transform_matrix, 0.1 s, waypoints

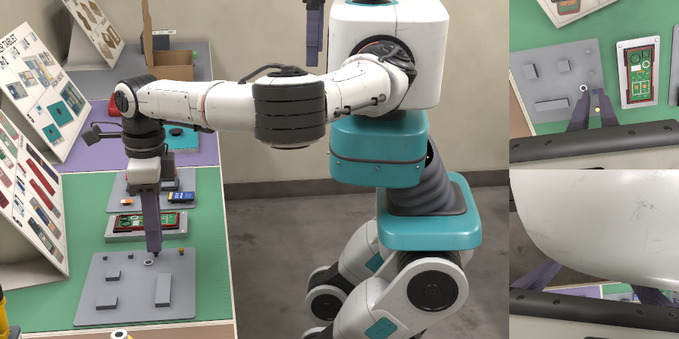R 185 -104 1059, 0 0 -100, 0 100 0, 128. L 416 365 838, -1 0 -100, 25 -97 0, 18. Base. Camera 88 1206 1371, 16 -90 -41, -99 -17 -1
right matrix: -1.000 0.000 0.000 0.185 0.000 1.000 0.000 -0.104 0.000 0.000 -1.000 1.059; gripper: 0.128
left matrix: 0.968 0.251 -0.006 0.416 0.251 -0.968 -0.001 0.365 -0.006 0.000 -1.000 0.838; gripper: 0.018
base: 0.000 0.000 0.000

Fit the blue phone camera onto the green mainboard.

left matrix: 0.968 0.251 -0.008 0.417 0.251 -0.968 -0.016 0.365 -0.012 0.013 -1.000 0.838
